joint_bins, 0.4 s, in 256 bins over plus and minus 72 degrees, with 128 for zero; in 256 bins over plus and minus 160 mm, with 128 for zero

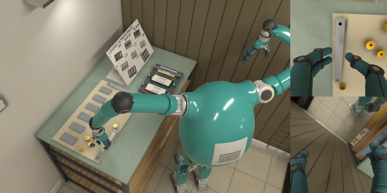R joints -19 109 65 122 -55 106 137, 267 -350 1153, 0 0 -100, 0 100 0, 126, tips 0 -75 146, 12 74 147, -12 74 147. L joints 45 135 -107 110 -41 30 -3, 61 636 868, -1 -2 -100, 67 74 -2, 28, tips 0 23 146, 12 -22 147, -12 -22 147. Torso joints 471. Base. Camera -711 571 2262, 60 -15 -79, -23 -97 0

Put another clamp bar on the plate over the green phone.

128 128 128 128 128 128 128 255 128 128 128 128 128 128 128 128 128 128 128 127 127 129 128 127 56 128 128 128 128 128 128 128 128 128 128 128 128 128
